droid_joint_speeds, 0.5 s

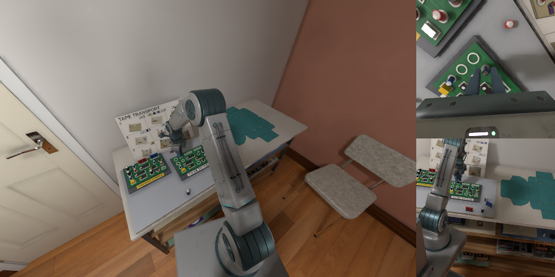R joints -7 42 12 96 -12 42 -45, 586 147 62, 1 1 -100, 94 -35 0, 19. Torso joints 511. Base. Camera 3 128 727, 70 -20 -69, -27 -96 0

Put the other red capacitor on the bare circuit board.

[-0.27, 0.29, -0.17, -0.74, 0.16, 0.43, 0.66, 0.78, 0.000, 0.000, 0.000, 0.000]
